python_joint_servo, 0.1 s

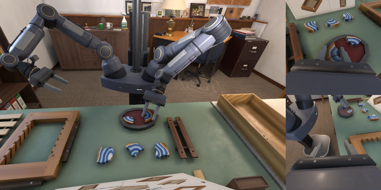R joints 60 36 35 87 8 86 54, 396 -317 919, -13 82 -55, 99 16 1, 72. L joints 32 42 33 140 10 -48 127, 454 145 837, 77 -24 -59, -29 -96 0, 44. Torso joints 458. Base. Camera 930 161 1308, -81 -8 -59, -13 99 4
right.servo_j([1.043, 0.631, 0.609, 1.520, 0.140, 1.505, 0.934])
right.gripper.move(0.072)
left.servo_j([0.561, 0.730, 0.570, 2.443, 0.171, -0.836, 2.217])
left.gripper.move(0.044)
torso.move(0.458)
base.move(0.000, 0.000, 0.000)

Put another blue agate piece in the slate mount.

left.servo_j([0.559, 0.735, 0.569, 2.445, 0.171, -0.850, 2.218])
left.gripper.move(0.034)
